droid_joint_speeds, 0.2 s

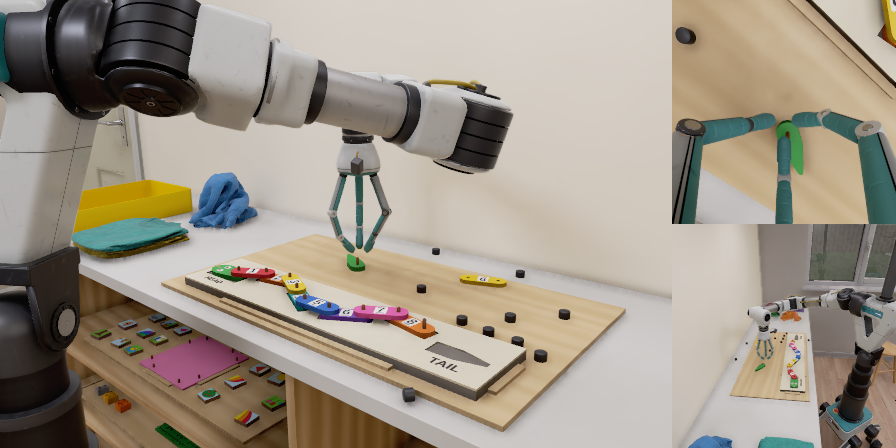R joints 60 61 -54 92 -105 97 139, 524 -346 68, -1 0 -100, 40 92 0, 20, tips 0 -17 199, 14 8 200, -14 8 199. Torso joints 339. Base. Camera -555 -499 409, 95 18 -26, 17 -98 -2

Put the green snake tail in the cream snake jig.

[0.01, -0.17, -0.01, -0.20, -0.10, -0.01, 0.38, 0.88, 0.000, 0.000, 0.000, 0.000, 0.000, 0.000, 0.000, 0.000, 0.000, 0.000, 0.000, 0.000, 0.00]
